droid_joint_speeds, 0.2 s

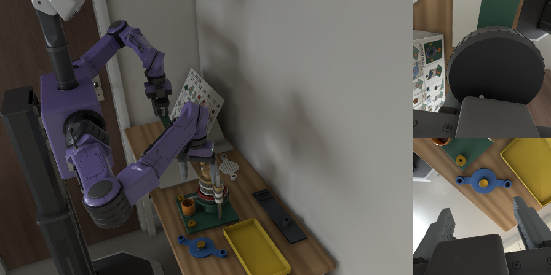R joints 128 94 63 131 -41 -124 25, 360 -353 266, 0 0 -100, 84 -54 0, 80. L joints 117 35 81 123 -36 -102 24, 356 58 301, 0 0 -100, -100 4 0, 31. Torso joints 763. Base. Camera 94 -1236 974, 27 81 -52, 93 -36 -6

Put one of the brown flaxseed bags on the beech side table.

[0.05, -0.59, -0.02, -0.19, 0.08, 0.30, 1.81, 0.15, 0.00, 0.00, 0.00, 0.00, 0.00, 0.00, 0.00, 0.76, 0.000, 0.000, 0.000, 0.00]
